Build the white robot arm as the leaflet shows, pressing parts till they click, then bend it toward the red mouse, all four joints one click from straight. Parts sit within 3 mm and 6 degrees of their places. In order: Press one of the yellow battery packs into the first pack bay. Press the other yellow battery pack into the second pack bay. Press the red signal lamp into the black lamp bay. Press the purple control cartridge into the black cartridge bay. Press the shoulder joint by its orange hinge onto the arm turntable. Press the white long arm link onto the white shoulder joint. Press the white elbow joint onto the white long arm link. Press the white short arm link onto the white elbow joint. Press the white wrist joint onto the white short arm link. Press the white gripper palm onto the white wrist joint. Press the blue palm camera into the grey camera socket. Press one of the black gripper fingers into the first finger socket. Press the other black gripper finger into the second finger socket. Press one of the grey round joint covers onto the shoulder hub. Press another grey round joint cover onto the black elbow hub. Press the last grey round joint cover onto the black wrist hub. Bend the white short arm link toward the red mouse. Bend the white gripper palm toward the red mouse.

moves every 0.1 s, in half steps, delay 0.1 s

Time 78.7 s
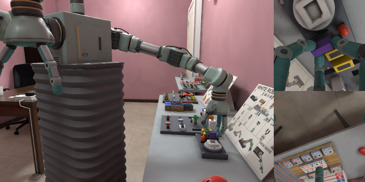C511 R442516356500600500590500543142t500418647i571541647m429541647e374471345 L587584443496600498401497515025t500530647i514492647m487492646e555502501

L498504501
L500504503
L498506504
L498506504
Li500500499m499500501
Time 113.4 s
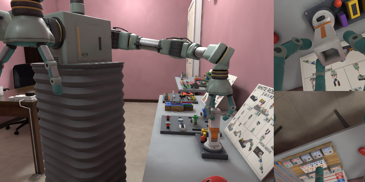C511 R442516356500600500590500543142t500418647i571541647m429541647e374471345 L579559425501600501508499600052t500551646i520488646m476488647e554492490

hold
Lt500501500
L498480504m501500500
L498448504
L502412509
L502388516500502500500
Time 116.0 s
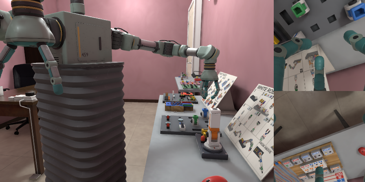C511 R442516356500600500590500543142t500418647i571541647m429541647e374471345 L602559507499600496515504599049t500552646i520489646m480489646e551490557

L520572587497504500500
L516570568
L509554543
L504528519
L499506506
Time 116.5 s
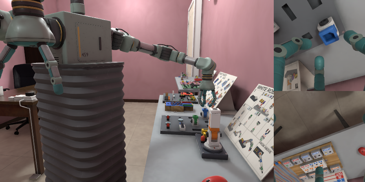C511 R442516356500600500590500543142t500418647i571541647m429541647e374471345 L607575526499600495517506598049t500552646i520489646m480489646e548497561

hold
hold
hold
hold
L499498498
L498498497
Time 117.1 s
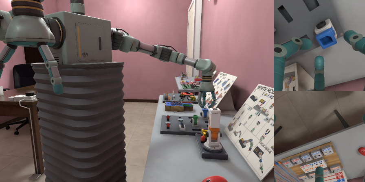C511 R442516356500600500590500543142t500418647i571541647m429541647e374471345 L607577527499600495517505598049t500552646i520489646m480489646e547497561

L498496497
hold
hold
hold
L498520501
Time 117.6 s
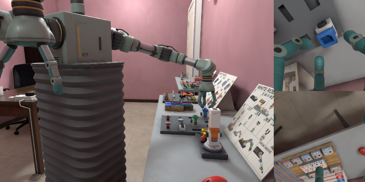C511 R442516356500600500590500543142t500418647i571541647m429541647e374471345 L607576526499600495517505598049t500552646i520489646m480489646e547497561

L498540501
L498550501
L498542501
L497526500
hold
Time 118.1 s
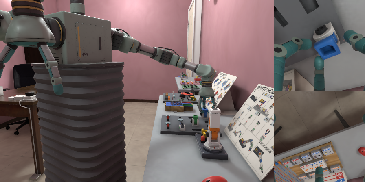C511 R442516356500600500590500543142t500418647i571541647m429541647e374471345 L607585526499600495517505598049t500552646i520489646m480489646e548502558

hold
hold
hold
L498496501t500494500i496502500m504502500
hold
Lt500494500i496502500m504502500
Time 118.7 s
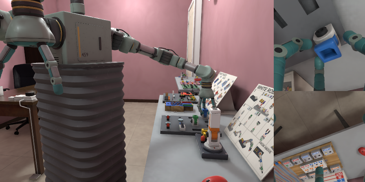C511 R442516356500600500590500543142t500418647i571541647m429541647e374471345 L607586526499600495517505598045t500549646i518489646m482489647e548502558

Lt500495500i496502500m504503500
Lt500495500i496502500m504503500
Lt500496500i496502500m504503500
Lt500496501i496503500m505502500
Lt500496500i496503500m505502500
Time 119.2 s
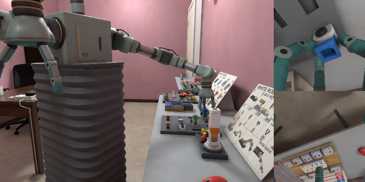C511 R442516356500600500590500543142t500418647i571541647m429541647e374471345 L607586526499600495517505598031t500542646i513492647m487493647e548502558

Lt500496500i496503500m505503500
Lt500495500i496503500m505503500
Lt500496500i495503500m505503500
L498496501t500501500i495503499m505503499
L498484501t500497499i496502497m504503497
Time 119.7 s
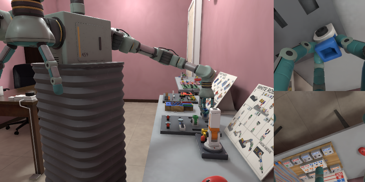C511 R442516356500600500590500543142t500418647i571541647m429541647e374471345 L607586526499600495517505598021t500537647i508495648m493495648e548502558

L498470501t500490498i489507493m511507492
L498450501t500483495i482510487m518511486
L495438496t500481495i480511486m520512485e506468511
L490430473e508462507
L481430444e510470497
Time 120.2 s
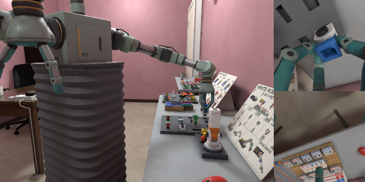C511 R442516356500600500590500543142t500418647i571541647m429541647e374471345 L607577526499600495517505598017t500536646i506496646m495496646e547498561

L475434419e517482480
L471440402501500502500e517482470
L470444393e524486455
L467448392e526488448
L467448392
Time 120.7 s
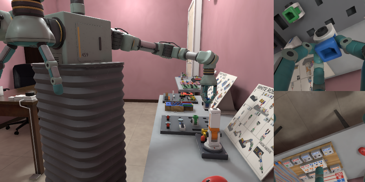C511 R442516356500600500590500543142t500418647i571541647m429541647e374471345 L601563505499600495517505598017t500536647i506496646m495496646e551492557

L467448392
L467448392
L467448392
L468450394
L468448394
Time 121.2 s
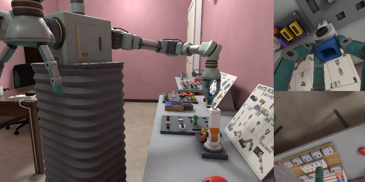C511 R442516356500600500590500543142t500418647i571541647m429541647e374471345 L594552479499600495517505598017t500536647i506496646m495496646e556489544

L468448394
L467448392
L467448392
L468448394
L468450394
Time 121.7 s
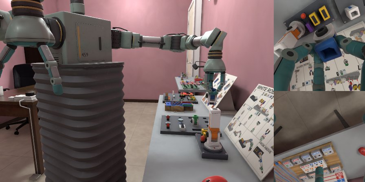C511 R442516356500600500590500543142t500418647i571541647m429541647e374471345 L586540454499600495517505598017t500536647i506496646m495496646e560483524

L468454394
L468466397
L471482404
L479506431
L486526461
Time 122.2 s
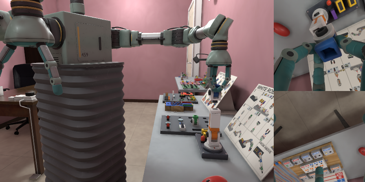C511 R442516356500600500590500543142t500418647i571541647m429541647e374471345 L580533429499600496517505598017t500536647i506496646m495496646e558477501

L494524489497500500500
L497510500
hold
hold
hold
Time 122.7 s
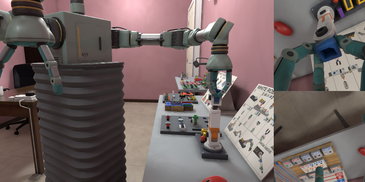C511 R442516356500600500590500543142t500418647i571541647m429541647e374471345 L578537426499600494517506598017t500536647i506496646m495496646e557480496

hold
L500498503
L501498504
hold
L499498506
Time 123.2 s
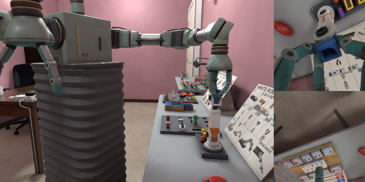C511 R442516356500600500590500543142t500418647i571541647m429541647e374471345 L578537426499600494517506598017t500536647i506496646m495496646e557480496

hold
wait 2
L500498503502500499500
hold
L500500503
L500502503499498498500
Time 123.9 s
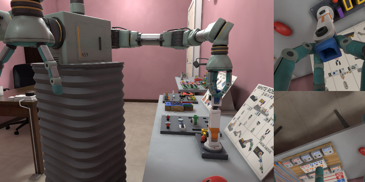C511 R442516356500600500590500543142t500418647i571541647m429541647e374471345 L579537426499600495517505598017t500536647i506496646m495496646e557480496

L500504503
L498504504
L498504504
L498506504
L500508503
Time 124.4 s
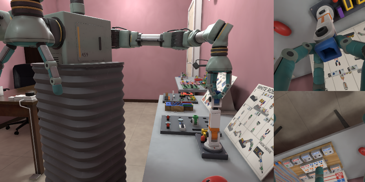C511 R442516356500600500590500543142t500418647i571541647m429541647e374471345 L579539426500600495516505599017t500536647i506496646m495496646e557481497

L500508503
L500508503
L500506503
L498504504
hold
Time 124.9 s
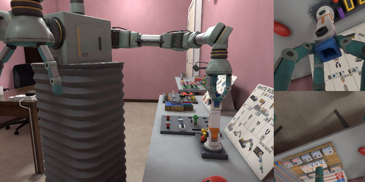C511 R442516356500600500590500543142t500418647i571541647m429541647e374471345 L579541426500600495516505599017t500536647i506496646m495496646e557482496

hold
hold
L501502504t500475490i474516477m527517476
L499506506t500472489i470518473m530519472
L499510506t500471488i470519472m531519471
L499514506
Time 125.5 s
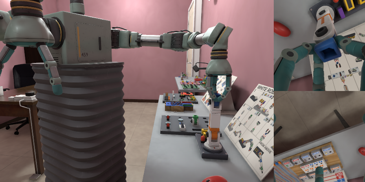C511 R442516356500600500590500543142t500418647i571541647m429541647e374471345 L579541426500600494516505599016t500535646i505495646m495495646e557483497

L499518506
L499520506
L499522506
L501524504
hold
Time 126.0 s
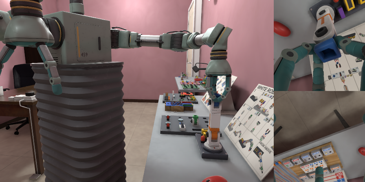C511 R442516356500600500590500543142t500418647i571541647m429541647e374471345 L579542426500600494516506599016t500534646i505495646m496495646e557483497

L499526506
hold
L499524506
L499518506
L499508506
L499502506
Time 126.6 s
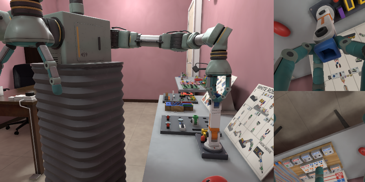C511 R442516356500600500590500543142t500418647i571541647m429541647e375471345 L579542426500600494516506599016t500534646i505495646m496495646e557483496

L499496506
L499494506
hold
L498494504
hold
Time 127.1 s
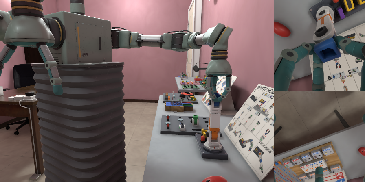C511 R442516356500600500590500543142t500418647i571541647m429541647e374471345 L579541426500600495516505599016t500534646i505495646m496495646e557483497

hold
Lt500515500i502501497m499502497
Lt500524500i508497500m492498500
Lt500526501m492497500
Lt500517499i509495501m492497500
Lt500499500i510495501m492497499
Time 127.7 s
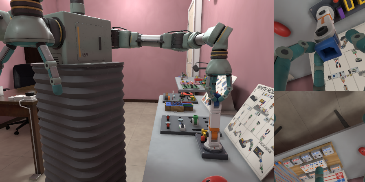C511 R442516356500600500590500543142t500418647i571541647m429541647e374471345 L579541426500600495516505599041t500558646i512493646m489493646e557482497

Lt500492500i509496501m492498499
Lt500492500i505498501m491498499
Lt500495500i501499500m493497501
Lt500499500m498497502
Li499500500m501499502
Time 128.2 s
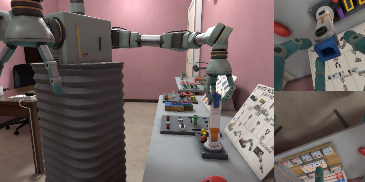C511 R442516356500600500590500543142t500418647i571541647m429541647e374471345 L579541426500600495516505599050t500551646i520488646m478489645e557482497

Lm502500501
hold
hold
L500464507
L504434515
L517422542500500500500
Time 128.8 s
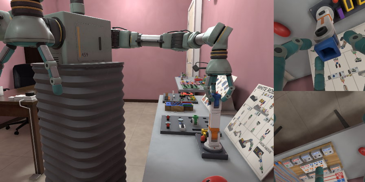C511 R442516356500600500590500543142t500418647i571541647m429541647e374471345 L579540426500600495516505599049t500552646i520488647m480489646e557482497

L525448574503500500500
L535494597
L536538603503502500500
L537570600
L535582594503500500500
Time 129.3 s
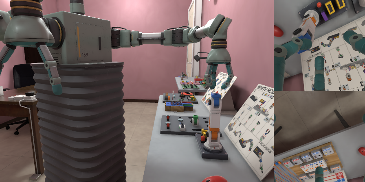C511 R442516356500600500590500543142t500418647i571541647m429541647e374471345 L585533442500600496516504599049t500552646i520488647m480489646e560477510

L534586589503500500500
L530588587
L529590586502500499500
L528594581502500499500
L528598574502500499500
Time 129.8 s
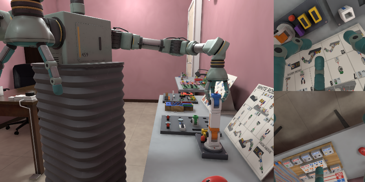C511 R442516356500600500590500543142t500418647i571541647m429541647e374471345 L593553463500600498517502599049t500552646i520488647m480489646e559490526

L523604565503500500500
L516598548
L508586531502500499500
L504552515
hold
